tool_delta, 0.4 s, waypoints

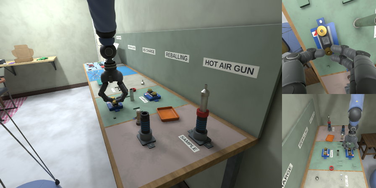R -160 337 706, 0 100 0, 100 0 5, 14, tips 0 -22 158, 15 14 161, -15 14 161. Base. Camera 383, -2 39 92, 100 6 0

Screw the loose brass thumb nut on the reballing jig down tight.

R500499501500500560486t500518491i500487492m500486492 B500500500
